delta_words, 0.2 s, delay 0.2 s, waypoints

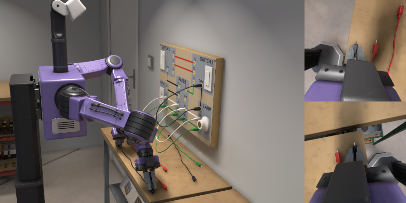R 9 722 1276, 20 82 -54, -93 0 -36, 12. L -170 721 1734, -21 82 53, 93 -1 37, 12. Camera 1563, 0 27 96, 100 -2 0

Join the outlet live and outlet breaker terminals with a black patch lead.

R near 1 tipaway 0 close 12 L right 1 cw 1 close 12
